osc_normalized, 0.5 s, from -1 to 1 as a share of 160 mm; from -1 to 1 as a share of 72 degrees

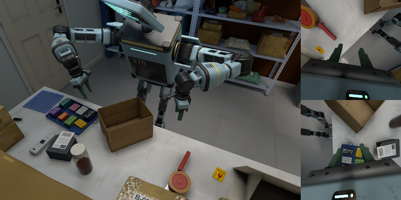R 481 -196 1012, -2 32 -95, 97 24 6, 55. L 422 324 1011, 0 0 -100, -87 -49 0, 50. Base. Camera 1121 451 1729, -69 -28 -67, -40 92 2

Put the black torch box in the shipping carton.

[-0.027, -0.122, -0.335, 0.052, 0.019, -0.133, -0.38, 0.000, 0.000, 0.000, 0.000, 0.000, 0.000, 0.09, 0.000, 0.000, 0.000]
